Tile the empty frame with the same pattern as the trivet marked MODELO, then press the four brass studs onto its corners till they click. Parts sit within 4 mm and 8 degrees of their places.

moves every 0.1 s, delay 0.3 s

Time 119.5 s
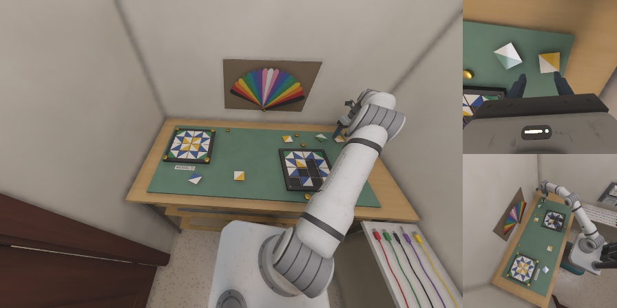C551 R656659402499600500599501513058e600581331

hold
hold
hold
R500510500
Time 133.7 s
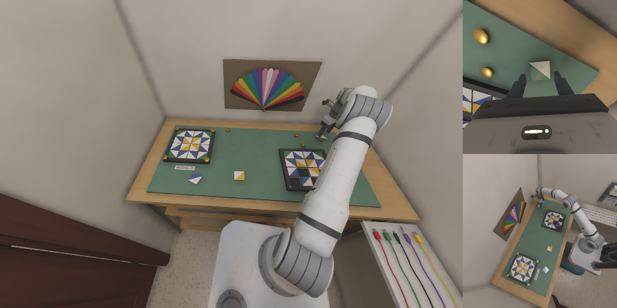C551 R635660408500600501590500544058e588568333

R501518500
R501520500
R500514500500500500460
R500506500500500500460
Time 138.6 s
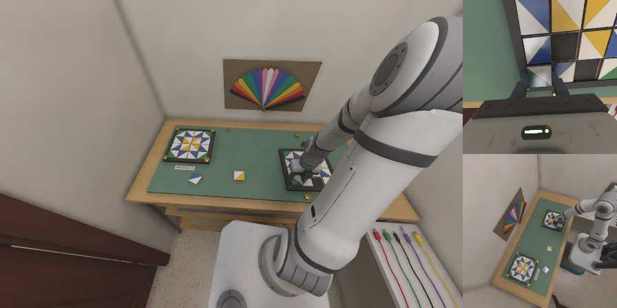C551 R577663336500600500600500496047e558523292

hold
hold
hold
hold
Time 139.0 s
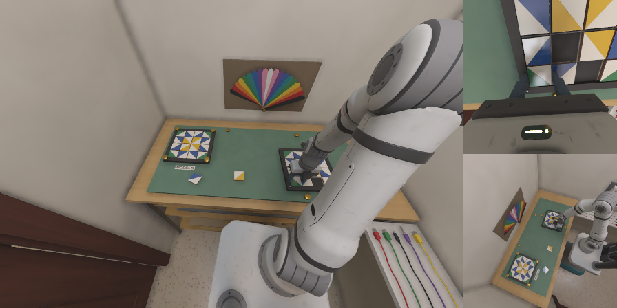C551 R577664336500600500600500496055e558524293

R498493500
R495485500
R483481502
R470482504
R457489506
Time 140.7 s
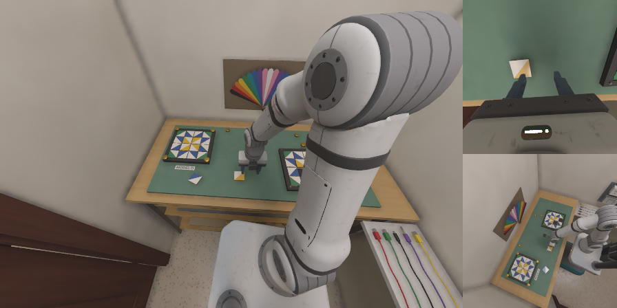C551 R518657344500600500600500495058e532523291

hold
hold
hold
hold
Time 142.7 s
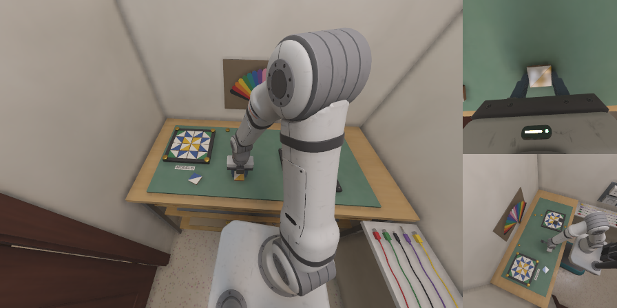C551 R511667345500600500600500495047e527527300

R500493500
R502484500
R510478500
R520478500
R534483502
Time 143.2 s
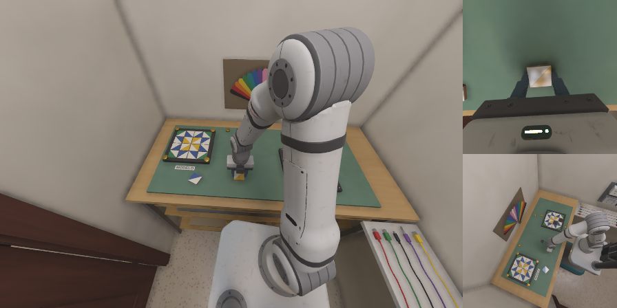C551 R511664345500600500600500495047e528526298

R545487502
R553493503
R557497503
R559500503
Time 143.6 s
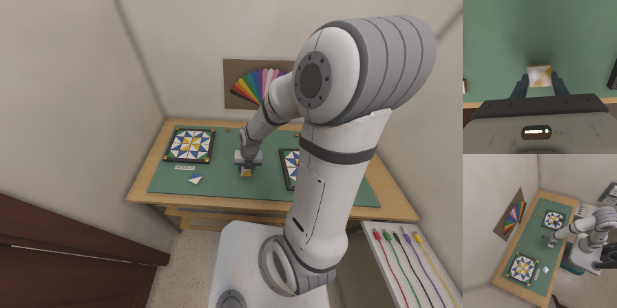C551 R524657346499600500600501495047e535522291

R560500503
R560500503
R560500503
R560500504
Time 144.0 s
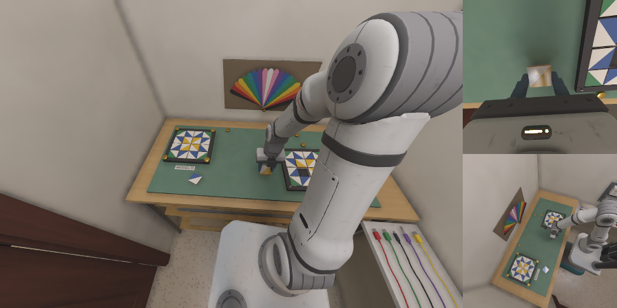C551 R544656347499600500600501495047e542522290

R559500504
R556502503
R550503503
R539506502
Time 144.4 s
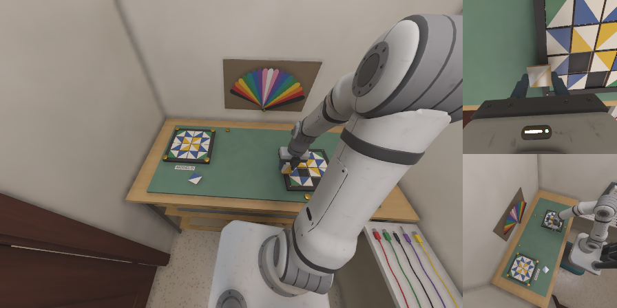C551 R569656348499600500600501495047e552523292

R528508502500499499500
R515509501
R507508501
hold
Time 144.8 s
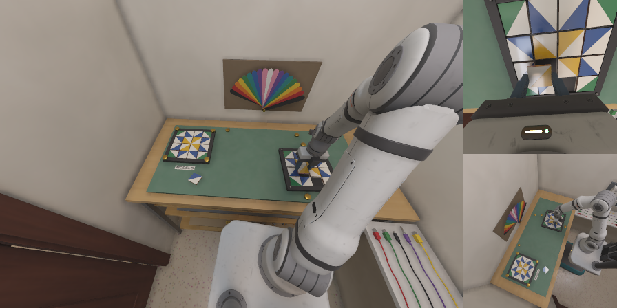C551 R588658348499600500600501495047e562526296

R500502500
hold
hold
R500502500
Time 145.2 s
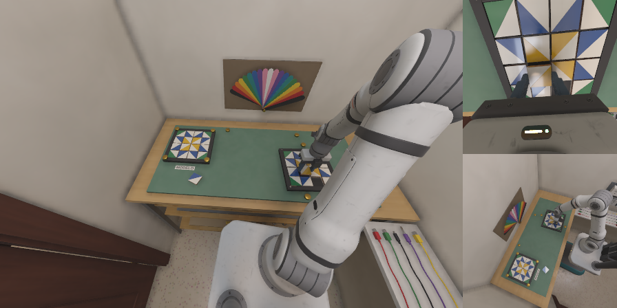C551 R590661348500600500600500496047e564527298

R500505501
R500508501
R500508500
R500505499
R500502500500500500511
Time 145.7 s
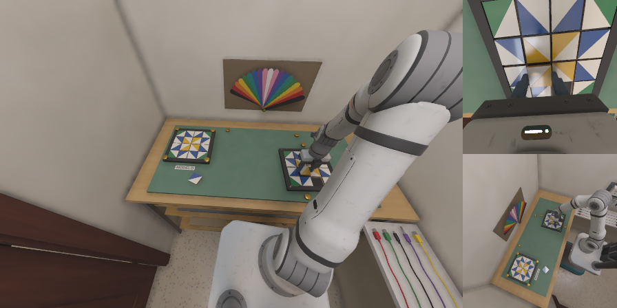C551 R590662349500600500600500496047e564528299

hold
hold
hold
hold
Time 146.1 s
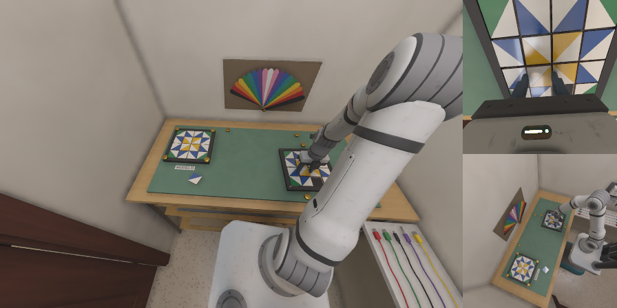C551 R590664348500600500600500496051e565528300

hold
R499492500
R496485499500501500500
R484480498500502500500
R470483498500503500500
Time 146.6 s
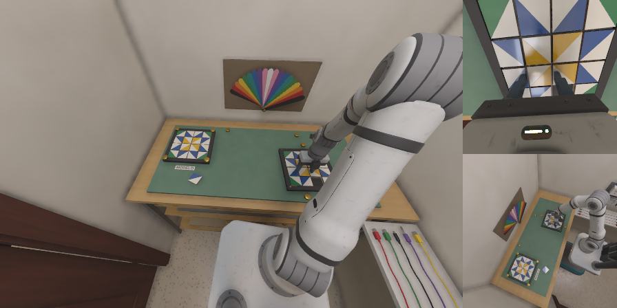C551 R590664348500600500600500496058e565528300

R457489498500504500500
R449496497500505500500
R446499496500505500500
R445500496500505500500
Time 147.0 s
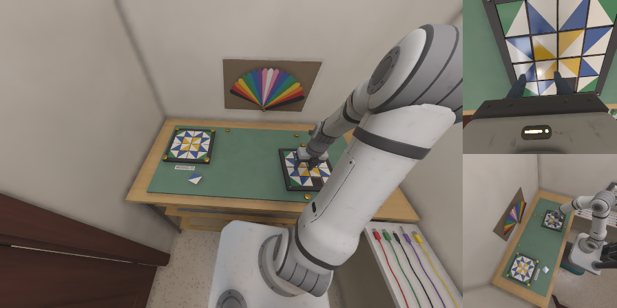C551 R581657348500600500600500492058e557524294

R446500497500506501500
R446501497500506501500
R446500497500505501500
R445500496500505501500
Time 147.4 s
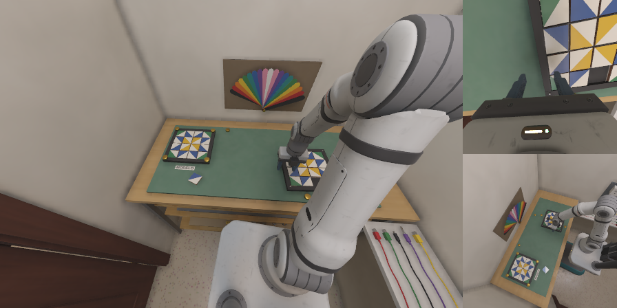C551 R559656347501600500599499485058e548522291

R445500496500506501500
R445500497500506501500
R445500497500505501500
R445500497500505501500
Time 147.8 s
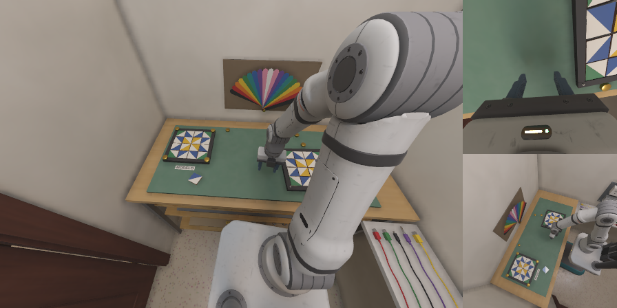C551 R540656346500600500598500478058e541522291

R445500497500505501500
R445500497500506501500
R445501497500506500500
R445501497500505500500
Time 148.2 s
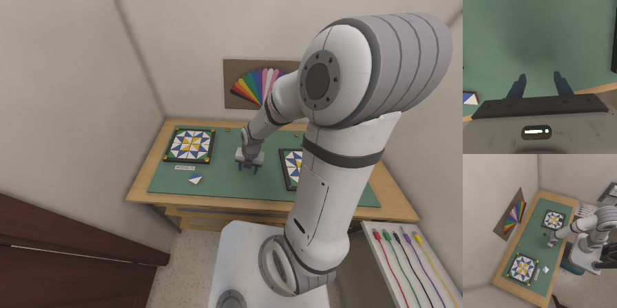C551 R517656345500600500596500471058e533522291

R445500498500505501500
R445500498500506501500
R446500497500506501500
R446501497500505501500
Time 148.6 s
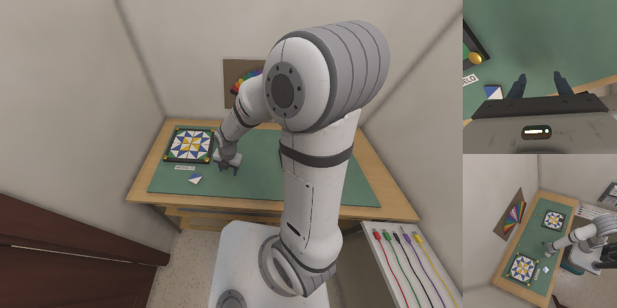C551 R492656344501600500593499463058e521525292

R450503497500505501500
R456506498500504501500
R468507498500503501500
R481507499
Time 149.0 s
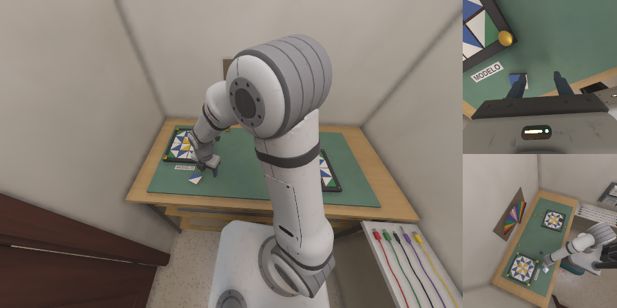C551 R470657343500600500589500455058e509529294

R492505499500501500500
R497502500
hold
hold
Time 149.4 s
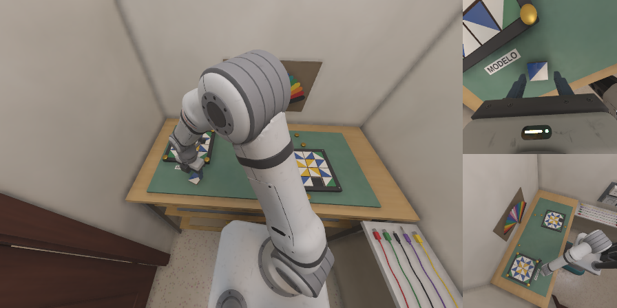C551 R459659342500600500588500452058e504532296

R500509500
R500518501
R500520500
R500513500500500500460
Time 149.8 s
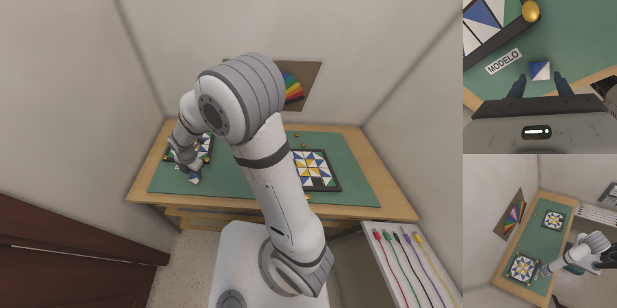C551 R458660342500600500587500451058e503533296

R500506500500500501460
R500503500500500501460
R500501500500500500460
R500501500500500500490
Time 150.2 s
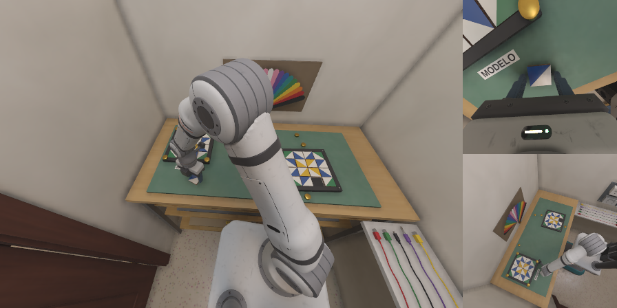C551 R458667342500600500587500451052e500536299

R500501500500500500490
R500501500500500500490
hold
hold
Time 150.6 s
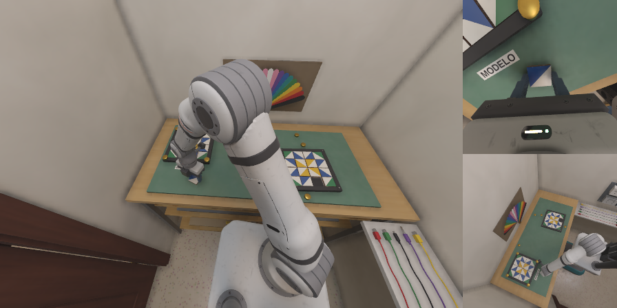C551 R458667342500600500587500452047e500536299

hold
R500493500
R502484500
R509478500500502500500
R519478499500505500500
R532482499500508500500
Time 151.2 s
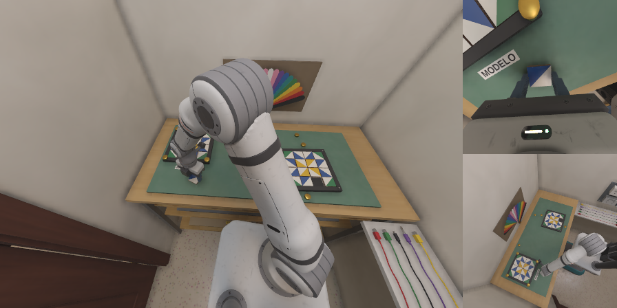C551 R458664342500600500587500452047e502534298

R543487498500509500500
R551494498500511500500
R555498498500512499500
R556500498500513499500
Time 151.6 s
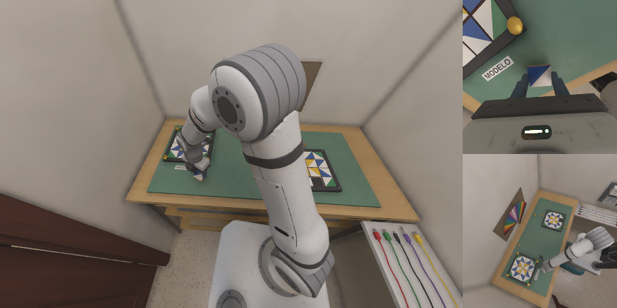C551 R470657342499600500582501443047e511528293

R556500497500512499500
R556500497500512500500
R556499498500512500500
R557499498500513499500
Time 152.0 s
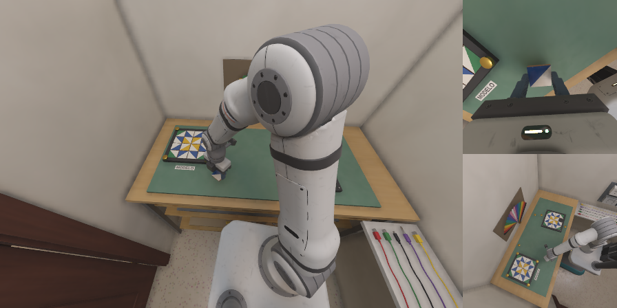C551 R492656341499600500571501430047e523524290

R557500498500513499500
R556500498500512499500
R556500498500512499500
R556500498500512499500
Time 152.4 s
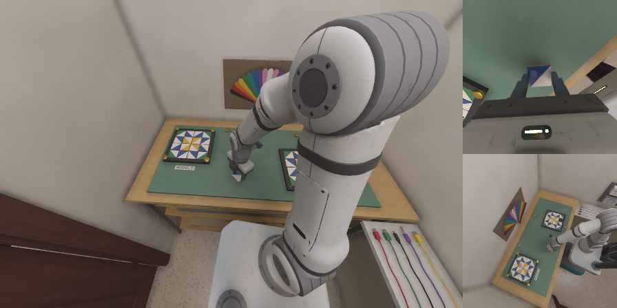C551 R516656339499600500557501418047e533521287

R557500498500512499500
R557500498500512499500
R557500498499512499500
R557499498499512499500
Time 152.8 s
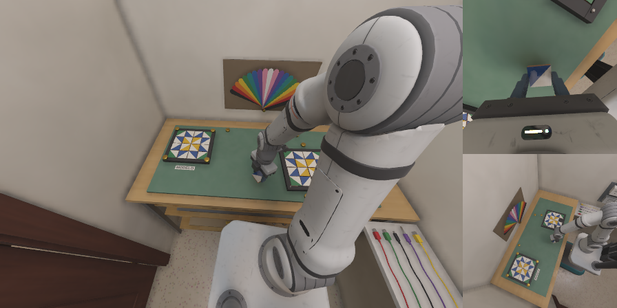C551 R539656338499600501543501410047e541520285

R557499499500513499500
R557500499500513499500
R557500499500512499500
R557500499500512499500
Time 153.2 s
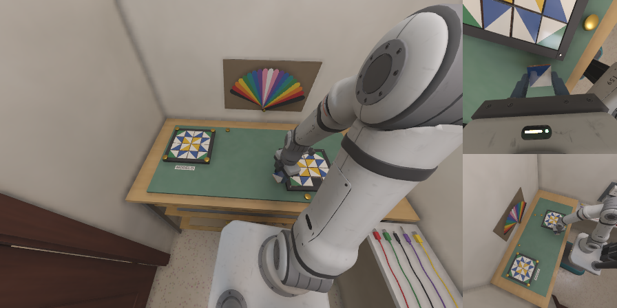C551 R559656337499600500528500404047e547520285

R556500498500512499500
R553500498500512499500
R549502499500510499500
R538505500500508499500
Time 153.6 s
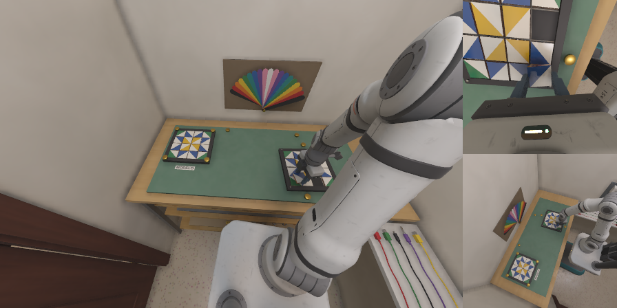C551 R585656336499600501508501400047e558522287

R527508500499505499500
R514509500500503500500
R507508501
R502505500
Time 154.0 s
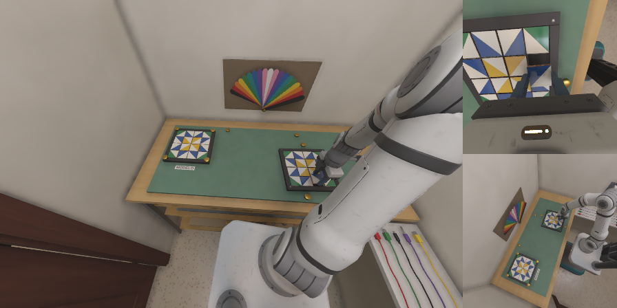C551 R600658335500600500497500400047e565524288

hold
hold
hold
R500502501
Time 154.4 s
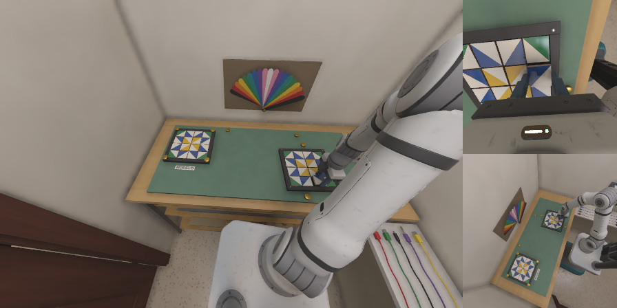C551 R603660335500600501495501400047e569525291

R499506501
R499508500
R500508500
R500505500
R500502500500500500511
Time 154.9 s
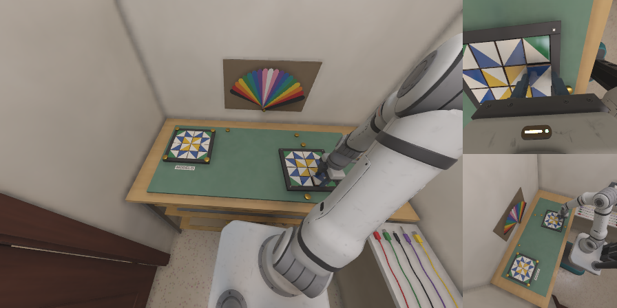C551 R602662335500600501495501400047e570526292

R500500500
hold
hold
R500500500
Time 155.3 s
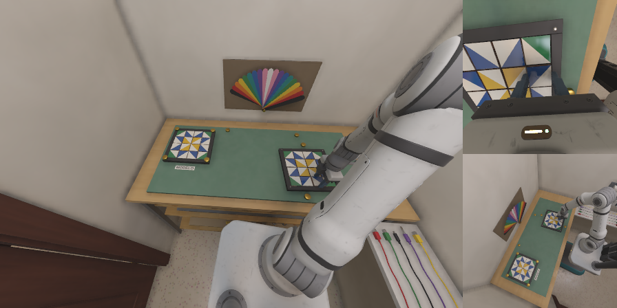C551 R602664335500600501495501400050e570527293

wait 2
R500492501
R500484504500499500479
R500480515500497500500
R500483527500494500500
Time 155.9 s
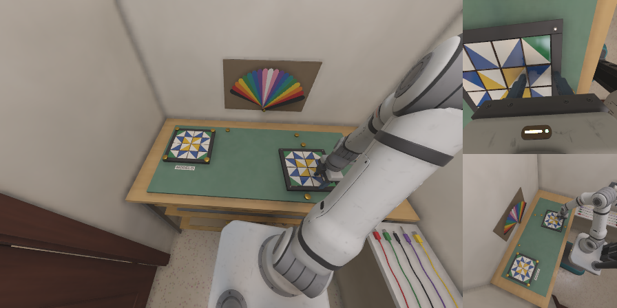C551 R602663335500600501495500400058e570527293

R501490541500491500500
R502496547500489500500
R502500551500488500500
R501500551500488500500
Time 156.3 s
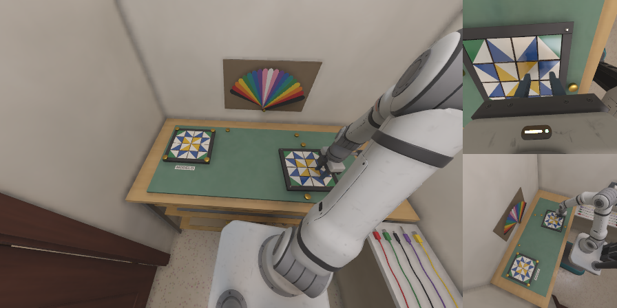C551 R603657343500600501501501400037e568526292

R501500551500489500500
R501500550500489500500
R501501551501488500500
R501501550501488500500
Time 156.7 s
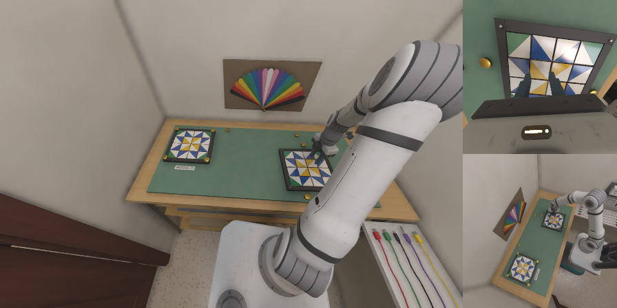C551 R604656366500600500520500402037e570533306

R501503546500489500500
R501505540500491500500
R501507529501494500500
R501507518501496500500
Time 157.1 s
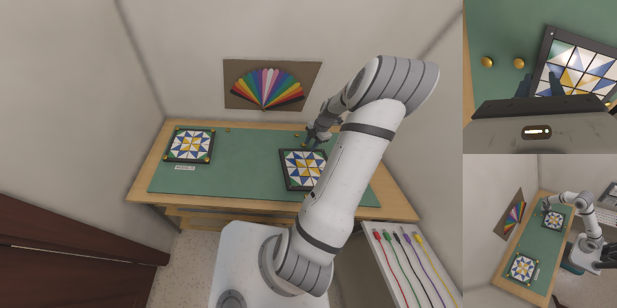C551 R604657384500600500534500406037e571540316

R500505508
R500502503
hold
hold
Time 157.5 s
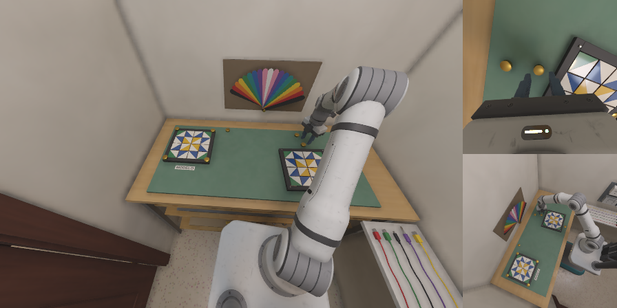C551 R605660395500600500542500409037e572547324

hold
R500512499
R501522499
R501523500
R500514500500500500463
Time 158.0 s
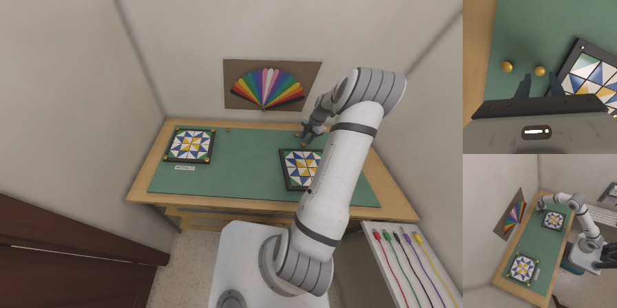C551 R605660395500600500542500409037e573549325

R499507500
hold
R500501500
hold
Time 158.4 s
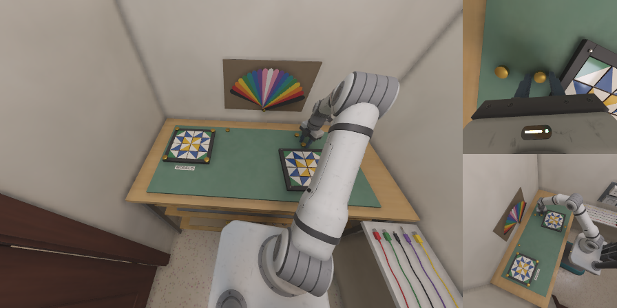C551 R605668395500600500542500409037e574551327

hold
hold
hold
hold
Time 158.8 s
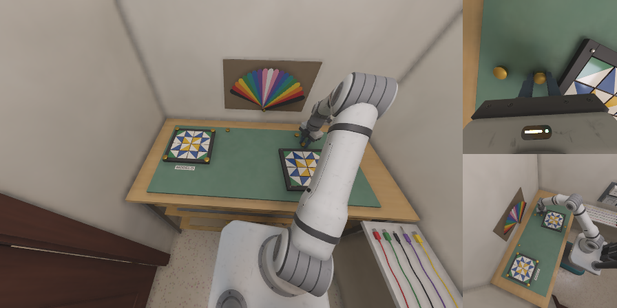C551 R605669395500600500542500409026e574552328

R501492500
R502484499
R506478495
R513479490
R522482484
R530486479
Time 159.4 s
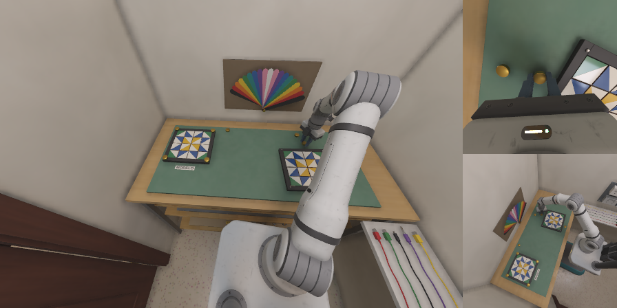C551 R606664394500600500542500409026e574549325

R533490477
R533495477
R526502482
R518507487
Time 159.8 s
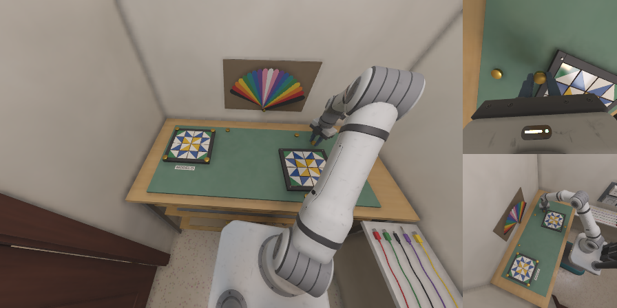C551 R617657387499600500542501409026e578546319

R509509493
R504508497
hold
R500502500
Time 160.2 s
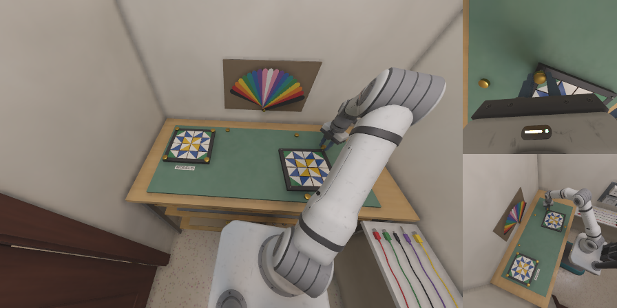C551 R625659381499600500542500409026e582546317

R500500500
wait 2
R500502500
R500504500
R500506500
